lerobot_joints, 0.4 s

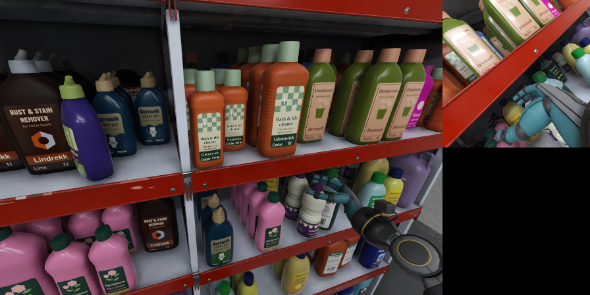R joints -44 -72 -60 127 -9 16 44, 410 -152 1296, 67 74 0, 74 -67 0, 58, tips 13 4 105, 20 74 105, 5 74 105. Torso joints 585. Base. Head -7 24. Camera 30 146 1592, 91 -12 -41, -13 -99 0
{"j1.pos": -43.7, "j2.pos": -71.5, "j3.pos": -59.7, "j4.pos": 127.5, "j5.pos": -9.0, "j6.pos": 15.5, "j7.pos": 43.7, "grip.pos": 72, "thumb_x.pos": 13.1, "thumb_y.pos": 4.0, "thumb_z.pos": 104.7, "index_x.pos": 20.3, "index_y.pos": 74.4, "index_z.pos": 105.0, "middle_x.pos": 5.3, "middle_y.pos": 74.4, "middle_z.pos": 105.4, "t1.pos": 585.4, "forward.pos": 0.0, "left.pos": 0.0, "turn_left.pos": 0.0, "pan.pos": -7.2, "tilt.pos": 24.1}

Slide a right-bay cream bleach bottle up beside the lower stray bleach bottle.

{"j1.pos": -43.8, "j2.pos": -71.7, "j3.pos": -60.0, "j4.pos": 127.3, "j5.pos": -9.1, "j6.pos": 15.7, "j7.pos": 43.5, "grip.pos": 72, "thumb_x.pos": 12.9, "thumb_y.pos": 3.8, "thumb_z.pos": 103.8, "index_x.pos": 20.2, "index_y.pos": 75.1, "index_z.pos": 105.4, "middle_x.pos": 5.2, "middle_y.pos": 74.9, "middle_z.pos": 105.9, "t1.pos": 585.4, "forward.pos": -1.6, "left.pos": -33.4, "turn_left.pos": 1.3, "pan.pos": -7.1, "tilt.pos": 24.1}
